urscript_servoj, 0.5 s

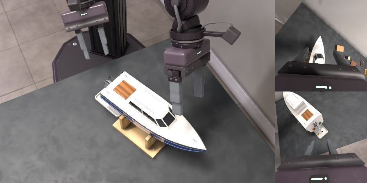R joints 79 -3 -89 94 -67 -38 -31, 425 208 111, 43 39 -82, 49 -86 -15, 40. L joints 74 80 -64 103 -75 -26 -1, 545 475 195, 51 26 -82, 84 -35 41, 85. Torso joints 719. Camera 915 474 781, -51 -16 -85, -31 95 1
servoj([1.3806, -0.0499, -1.5589, 1.6463, -1.1708, -0.6687, -0.5351]) # right
rq_move(161) # right
servoj([1.2870, 1.3985, -1.1247, 1.7943, -1.3145, -0.4581, -0.0123]) # left
rq_move(57) # left
set_torso([0.719])

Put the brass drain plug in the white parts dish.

halt
